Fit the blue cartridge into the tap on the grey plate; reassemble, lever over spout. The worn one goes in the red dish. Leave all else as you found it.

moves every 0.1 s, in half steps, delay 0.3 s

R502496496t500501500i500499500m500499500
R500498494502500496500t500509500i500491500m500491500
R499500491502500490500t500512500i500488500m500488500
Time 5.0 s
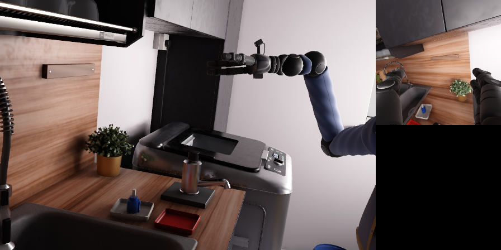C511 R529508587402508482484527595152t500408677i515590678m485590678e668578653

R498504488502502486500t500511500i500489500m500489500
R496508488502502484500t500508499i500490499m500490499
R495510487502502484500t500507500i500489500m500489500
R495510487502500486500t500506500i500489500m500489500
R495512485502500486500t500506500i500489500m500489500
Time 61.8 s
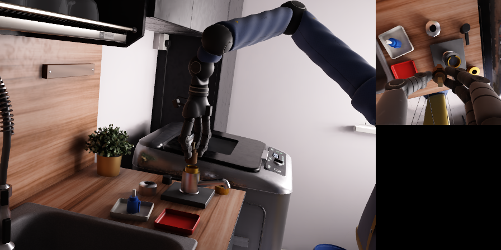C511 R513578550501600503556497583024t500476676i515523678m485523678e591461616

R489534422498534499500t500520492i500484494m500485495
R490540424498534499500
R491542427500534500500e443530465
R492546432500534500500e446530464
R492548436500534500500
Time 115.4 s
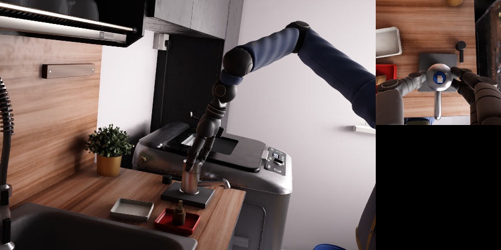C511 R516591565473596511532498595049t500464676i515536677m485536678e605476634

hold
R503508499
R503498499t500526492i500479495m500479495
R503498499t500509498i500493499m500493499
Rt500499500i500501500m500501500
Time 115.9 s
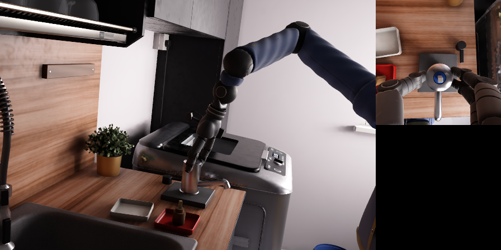C511 R516591565473596511532498595049t500464675i515536677m485536678e604476634

R502498496t500498500i500502500m500502500
R502498496t500498500i500503500m500503500
Rt500497500i500504500m500504500
Rt500495500i500505500m500504500
Ri500503500
hold
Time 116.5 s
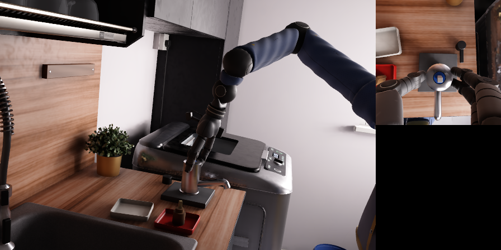C511 R516591565474596511532498595055t500461676i515538678m485539678e605476634

Rt500499501
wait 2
R501488498
R501476498
R502458496e518482499
R502442496t500504500i500496500m500496500e523472497
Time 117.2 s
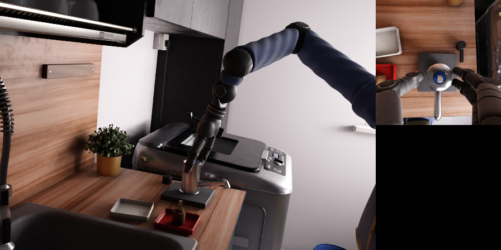C511 R516591565474596511532498595063t500456677i515542678m485542678e605476634

R499420502500502500500t500505500m500495500
R494412510t500505500i500495500
R478428532500504500500t500505500i500495500m500495500
R463456552t500505500i500495500m500495500e517498505
R455502561500504500500i500496500m500495500
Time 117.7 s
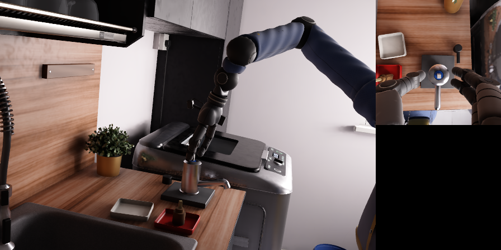C511 R516579565473596511532498595058t500459677i515540678m485540678e610470633

R454538563502504501500t500507498i500496499m500495499
R458564558502504501500t500501500i500498500m500498500
R466574551502504501500t500507498i500496499m500496499e483548519
R471580544501504503500t500498501i500500501m500500501e482546516
R473582539501504503500e482548516
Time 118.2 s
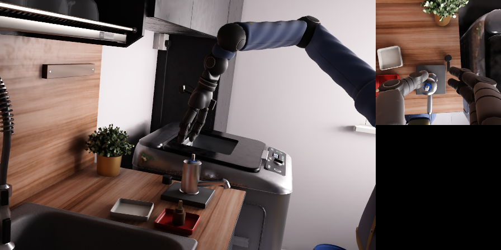C511 R507573579474596511535499594045t500466676i515533678m485533678e612471634

R477586534e481550514
R482586527501502503500m500501500e481554514
R489568515501502503500e486558518
R498548506e490562520
R501524498e496542514
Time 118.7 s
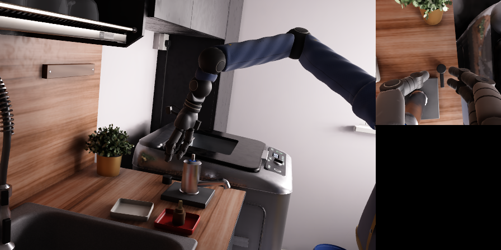C511 R498595591475596512538499593043t500466677i515533678m485532678e607482638

Re500518506
hold
hold
R503516499
R503534499500502500500t500503500i500497500m500497500
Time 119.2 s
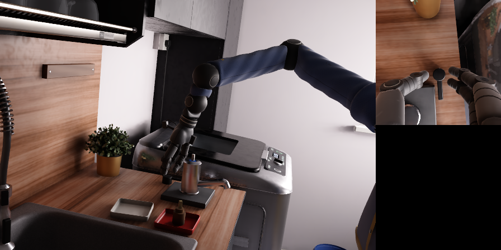C511 R497606594474596512539499592044t500466677i515533678m485533678e605492641

R501540498t500505499i500496499m500496499
R501532498t500503500i500497500m500497500
R502516496t500506499i500495499m500496499
Rt500499500i500500501m500500501
R502496496i500501500
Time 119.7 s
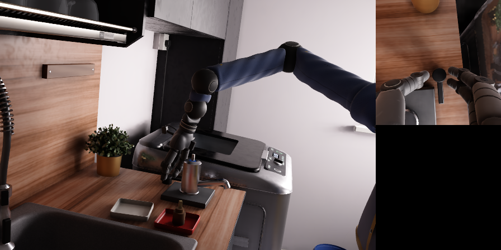C511 R497612594474596513540498592040t500468677i515531678m485531678e603495641

Rt500503500i500497500m500497500
Rt500510500i500489500m500489500
Rt500507498i500493498m500494498
Rt500517493i500486495m500486495
Rt500529486i500478490m500478491
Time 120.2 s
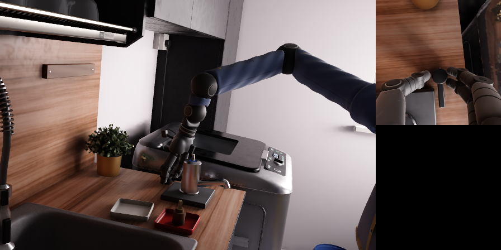C511 R497614594474596513539499592036t500470676i515529678m485529678e602496641

Ri500478491
Rt500524491i500481494m500481494
Rt500521492i500483495m500483495
Rm500483494
Ri500482494
